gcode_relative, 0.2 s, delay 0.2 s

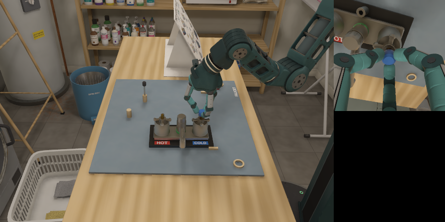R 462 244 123, 1 1 -100, -100 1 -1, 16, tips 0 -17 152, 14 8 152, -14 8 152. Base. Camera 390 1001 680, 19 -78 -60, -97 -25 1

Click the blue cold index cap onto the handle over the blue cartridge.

G91 G1 X0.1 Y-0.7 Z-3.5 A0.0 B0.0 C0.0 S1.1
